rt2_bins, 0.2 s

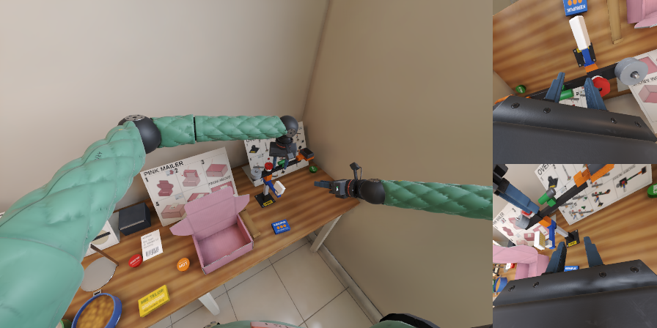R 636 -371 252, 66 53 -53, 39 -84 -37, 34. L 729 -206 280, 0 0 -100, 18 98 0, 38. Base. Camera 147 -13 863, 72 -5 -69, -7 -100 0

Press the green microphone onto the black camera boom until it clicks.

0 128 128 128 128 128 128 176 128 127 137 128 128 128 166 128 128 128
